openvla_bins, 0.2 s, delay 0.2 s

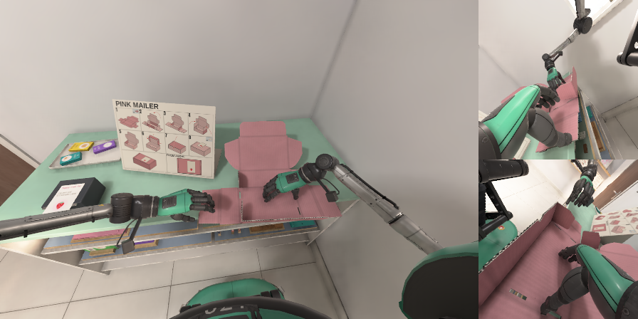R 164 151 624, -3 65 76, -100 3 -7, 96, tips 15 -12 123, 21 106 124, 6 107 124, -13 107 122, -28 104 102. L -125 182 529, 50 49 71, -83 50 24, 69, tips 15 -5 125, 21 -89 125, 4 -89 125, -12 -90 122, -27 -92 108. Base. Head -8 42. Camera 572, 1 -68 -73

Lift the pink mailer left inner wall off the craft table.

128 128 128 128 128 128 255 128 128 128 128 128 128 127 128 128 128 128 128 128 128 128 131 144 147 128 133 131 186 128 128 128 128 128 128 128 128 128 128 128 128 128 128 128 128 128 128 128 128
